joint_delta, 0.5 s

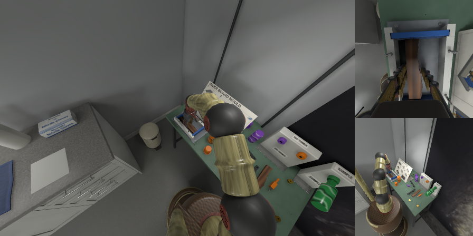R joints -50 34 28 74 0 45 -29, 456 511 39, -1 -1 -100, 98 -19 -1, 44. Torso joints 249. Base. Camera 30 247 877, 41 37 -84, 67 -74 0

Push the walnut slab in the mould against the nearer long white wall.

R501476490508500526500500 B500500500
